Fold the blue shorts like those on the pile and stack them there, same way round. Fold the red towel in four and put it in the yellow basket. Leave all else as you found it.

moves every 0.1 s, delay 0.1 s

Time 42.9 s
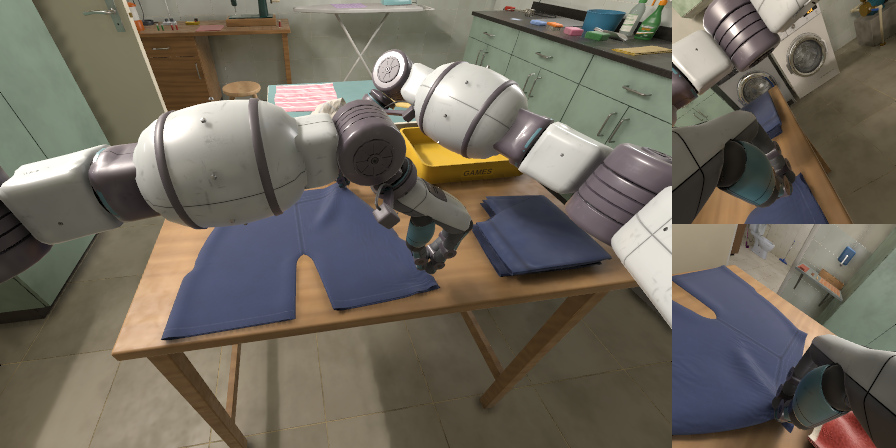C542 R503606407500600500402500483000t520551654i530561654m507565655e597563329 L538602336500600500402500482000t520448653i530435655m505438654e402555308 E490542

R496493499 L494487499t502490497i499507497m500503499
R497494499 L494489499t502491497i499506498m500503499
R498496500 L496492499t502494498i499504498m500501499
R499497500 L498495499t502500500i500501500m500499500
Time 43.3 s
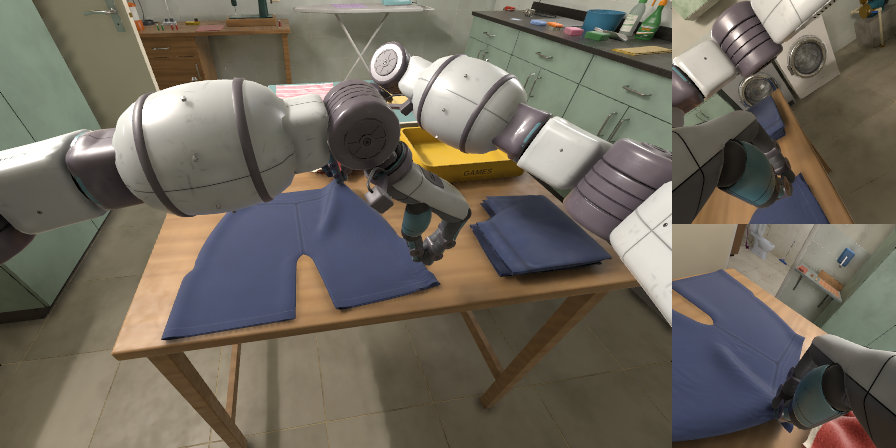C542 R501603406500600500402500483000t520551654i530561654m507565655e596562330 L535596336500600500402500482000t520448653i530435655m506437654e399552308 E490542

L499498500m500499500
Lt502499499i501501500m500501500
Lt501499499m500501500
L500500500
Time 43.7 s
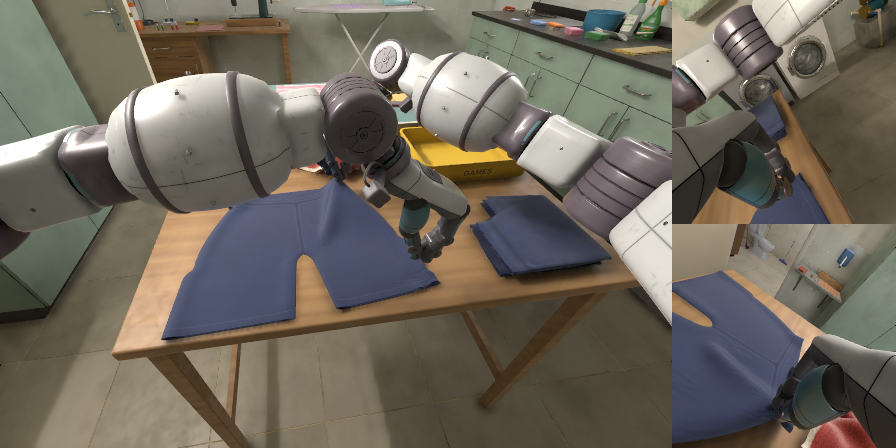C542 R501602406500600500402500483000t520551654i530561654m507565655e596561330 L535595336500600500402500482000t520449653i530435655m506436654e399552307 E490542

Lt501497499i500502499
hold
L501501501t501505501i500494501m500492501
L502502502500500501500t501520501i500481502m500482502
L503504504500499501500t501528501i501472501m500469501
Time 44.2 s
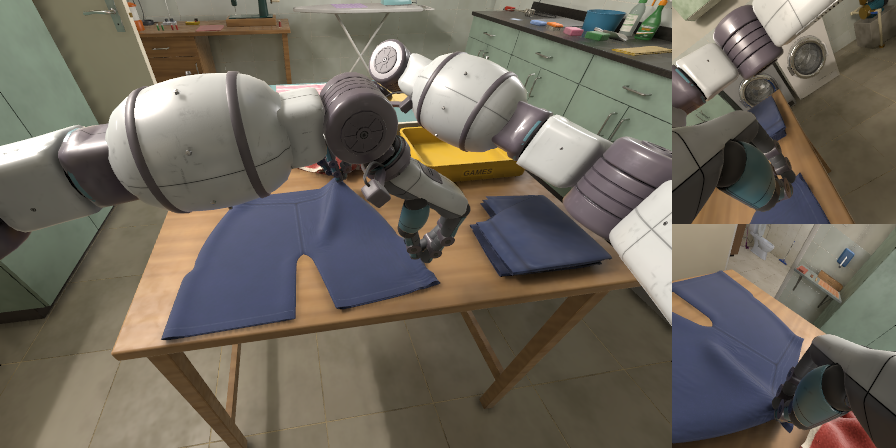C542 R501602406500600500402500483000t520551654i530561654m507565655e596561330 L535595336500600500402500482000t520449653i531435655m506435654e399552307 E490542

L504506505500498500500t500526500i499478500m500477500
L504508505500498500500t500516499i499484498m500485498
L504509506500498501500t501507499i499493499m500495499
L504509506500498501500
